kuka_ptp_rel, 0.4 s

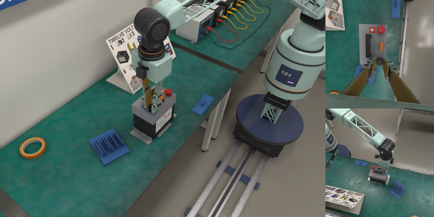R joints 21 58 49 0 73 165, 1000 -366 198, 0 0 -100, 11 99 0, 27. Torso joints 56. Base. Camera 1580 75 932, -58 -38 -72, -58 81 3

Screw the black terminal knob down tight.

PTP_REL {A1 -0.01, A2 0.01, A3 -0.01, A4 -0.05, A5 0.00, A6 -12.59}
GRIP(37.1)
